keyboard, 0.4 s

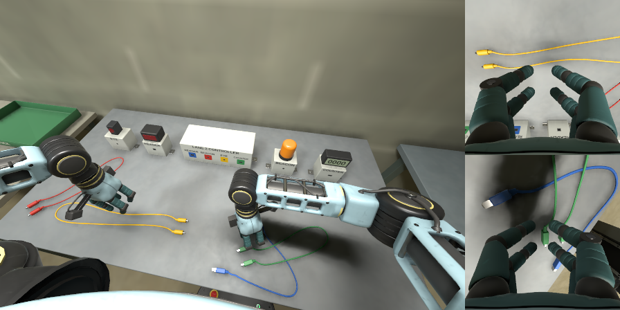R 55 586 153, 12 96 -26, 28 -28 -92, 17, tips 19 -17 131, 19 16 131, -19 16 131, -19 -16 131. L -333 499 225, 0 100 0, -98 0 20, 24, tips 19 20 131, 19 -20 131, -19 -20 131, -19 20 131. Base. Head 12 50. Camera 637, 0 77 64, 100 0 0

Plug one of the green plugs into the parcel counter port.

R> d1 f20 s2 e1 L> x1
